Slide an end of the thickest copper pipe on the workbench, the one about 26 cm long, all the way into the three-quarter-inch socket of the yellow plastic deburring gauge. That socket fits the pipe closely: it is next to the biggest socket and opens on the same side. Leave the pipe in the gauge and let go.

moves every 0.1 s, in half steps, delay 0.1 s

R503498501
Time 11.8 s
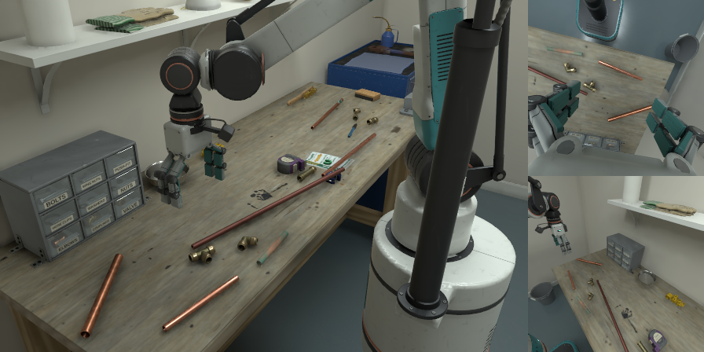C529 R464621457500600500443500418120e571506457

R504498509
R505496520
R505498540
R502500558500502500495
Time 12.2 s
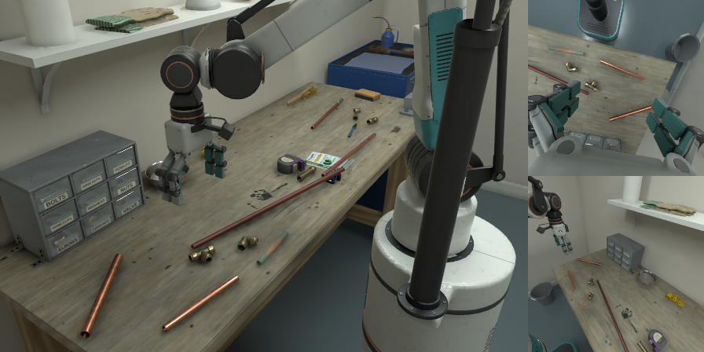C529 R464620460500600500443500418120e571506458

R492506561500508500500
R480514548500514500492
R464524523500518500500
R449532494499524498490
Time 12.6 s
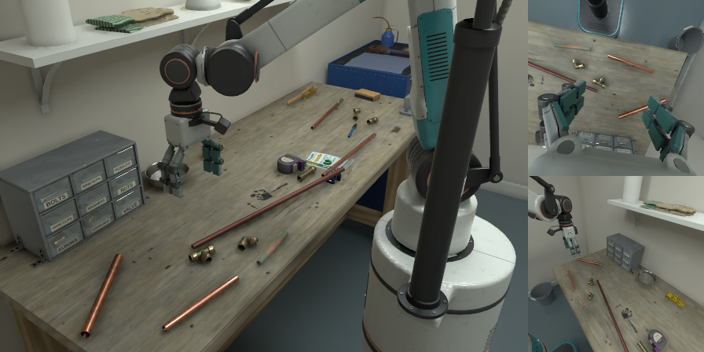C529 R461623471500600499437500422106e567506460

R438538475499530498500
R432542467500532500489
R430542466500532500500
R428544467497534499490
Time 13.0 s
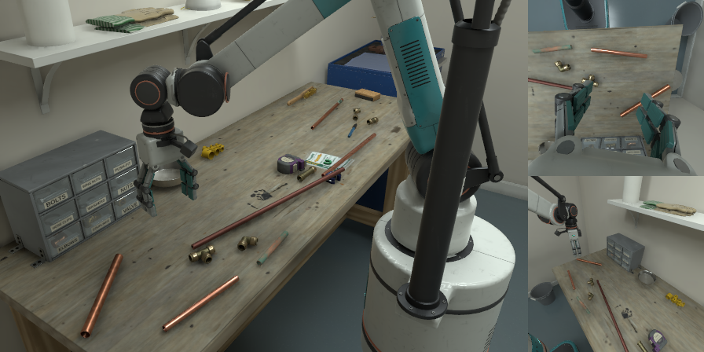C529 R446633466502600499421500438087e551512460

R428544467497534499500
R430544466498534501491
R430544466496534502500
R430544466496534502491
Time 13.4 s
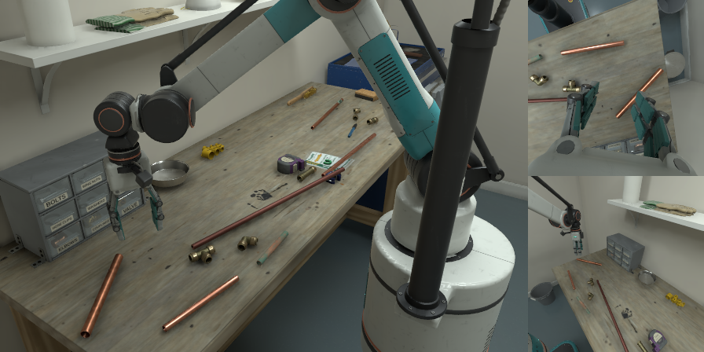C529 R429644458502600497408501461069e533521459

R428552467498532501500
R430562466498532501493
R436570470496530502500
R445574474496526502500
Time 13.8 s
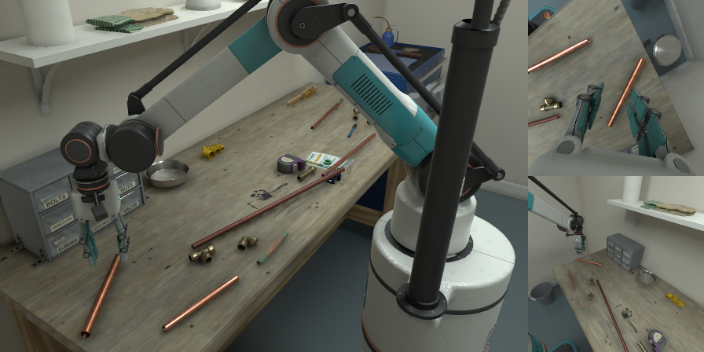C529 R413657450502600495401501486053e517534456

R458570479498520501497
R471560484498514501500
R485542491499510503500
R495522498
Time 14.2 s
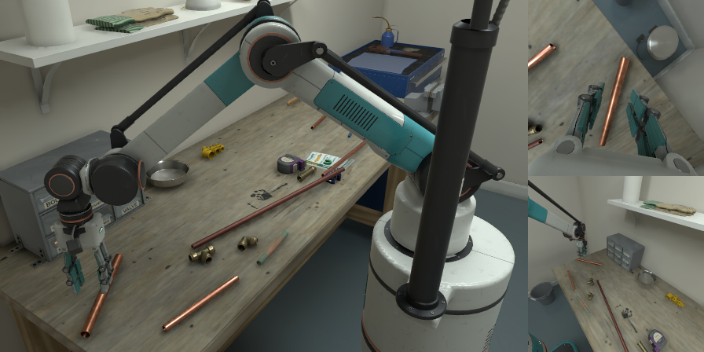C529 R404673446501600493400501500050e506548454

R501508502
R503500501
hold
hold
hold
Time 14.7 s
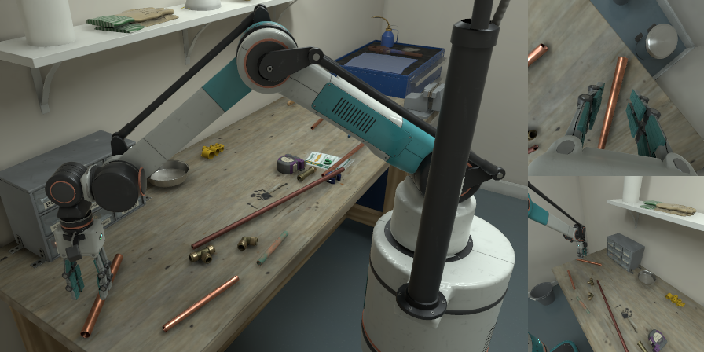C529 R403675446500600493400500501050e504551454

hold
hold
R505494502
R505492502
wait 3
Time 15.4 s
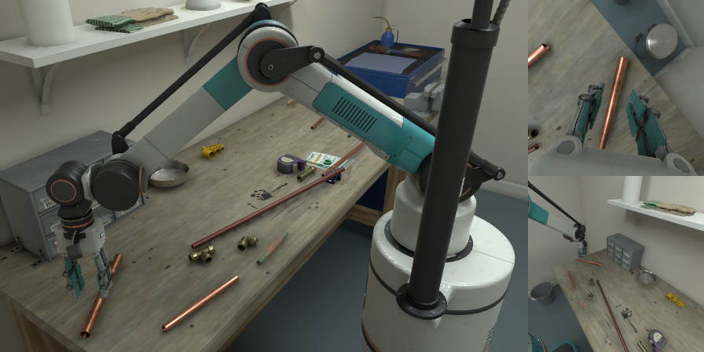C529 R404674446500600493400500501050e504550454

R502502499
R502506499
R502514499
R502524499
R503532501
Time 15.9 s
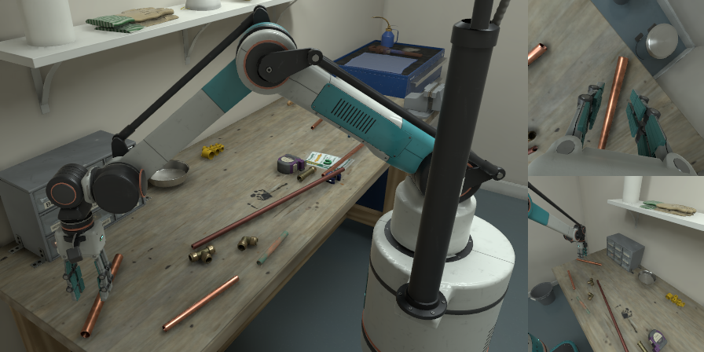C529 R403677446500600493400500501050e504551454

R504536500
R504532500
R503526501
R503516501
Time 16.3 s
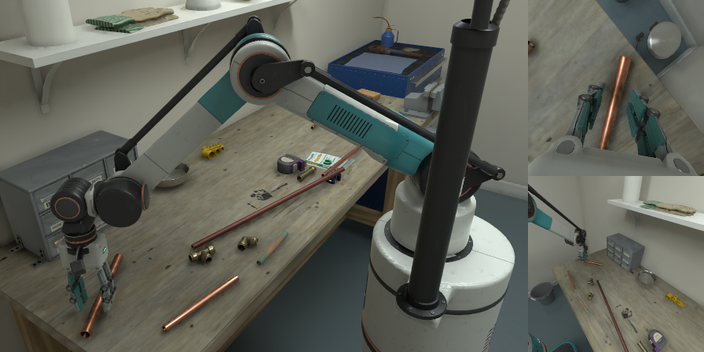C529 R403685446500600493400500501050e501556454

R503508501
R503502501
hold
R502496499500500500460
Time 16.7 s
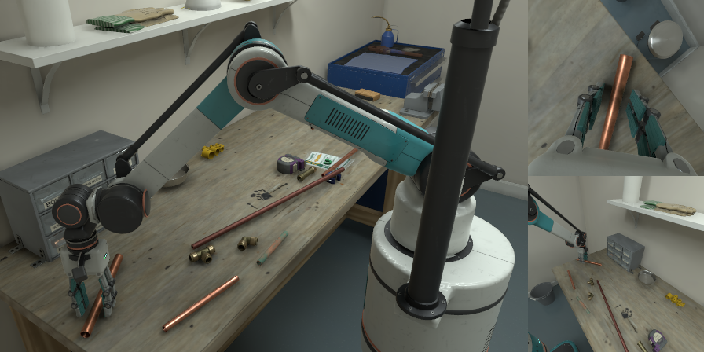C529 R403688446500600493400500501050e500558454

R502496499500500500460
R503496501500500500460
R503496501500500500460
R503496501500500500472
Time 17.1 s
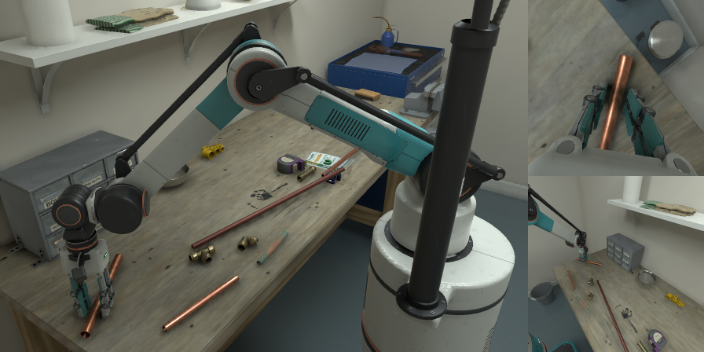C529 R403688446500600493400500501028e499558454

hold
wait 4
R504486500
R504472500
R503452503500502500500
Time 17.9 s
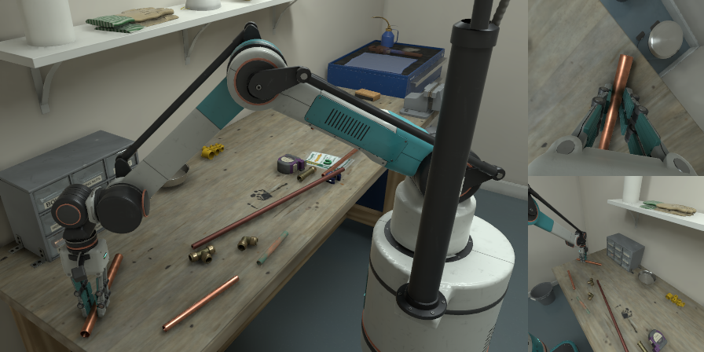C529 R403687446500600493400500501021e500558454

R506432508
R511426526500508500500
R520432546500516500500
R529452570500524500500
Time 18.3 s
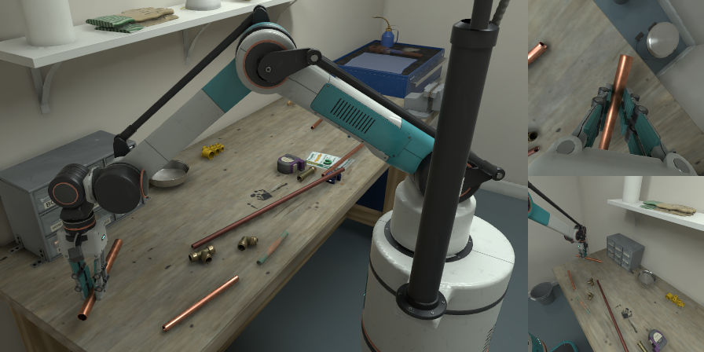C529 R404675448500600493400500504021e505550455

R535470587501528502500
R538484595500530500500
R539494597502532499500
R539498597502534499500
